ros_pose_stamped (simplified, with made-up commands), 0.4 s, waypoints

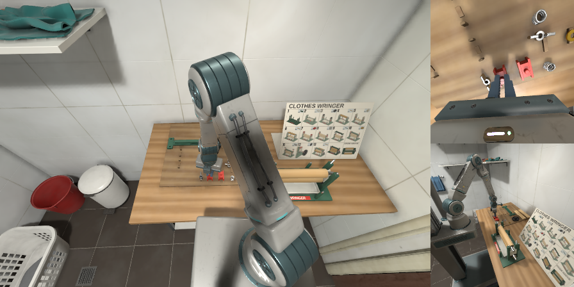R 400 188 824, 0 0 -100, -21 -98 0, 9. Base. Camera -1 153 1566, 62 1 -78, 2 -100 0
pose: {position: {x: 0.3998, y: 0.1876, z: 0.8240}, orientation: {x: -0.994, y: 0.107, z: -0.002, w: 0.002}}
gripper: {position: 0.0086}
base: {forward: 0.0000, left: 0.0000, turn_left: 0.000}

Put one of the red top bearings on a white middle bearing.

pose: {position: {x: 0.3990, y: 0.1716, z: 0.8742}, orientation: {x: -0.994, y: 0.108, z: -0.001, w: 0.002}}
gripper: {position: 0.0000}
